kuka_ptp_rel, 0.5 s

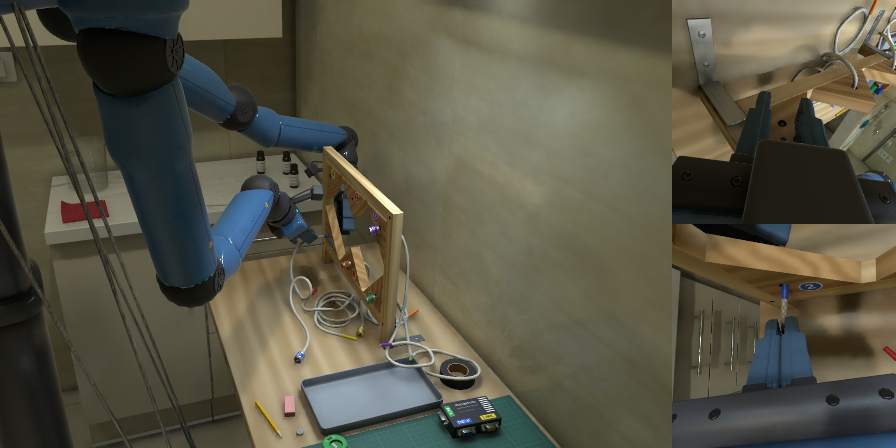R joints -48 9 89 -20 -57 -119, 501 156 101, 65 30 -70, 1 -92 -38, 5. L joints 7 48 25 35 -98 -23, 598 156 99, -30 -61 -74, -11 -74 66, 26. Torso joints 790. Base. Camera -73 -957 731, 45 78 -43, 87 -49 2

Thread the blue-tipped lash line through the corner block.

R: PTP_REL {A1 1.45, A2 1.16, A3 -1.56, A4 1.03, A5 0.84, A6 -1.48}
R: GRIP(0.0)
L: PTP_REL {A1 -0.49, A2 -1.62, A3 1.95, A4 0.22, A5 -0.01, A6 0.59}
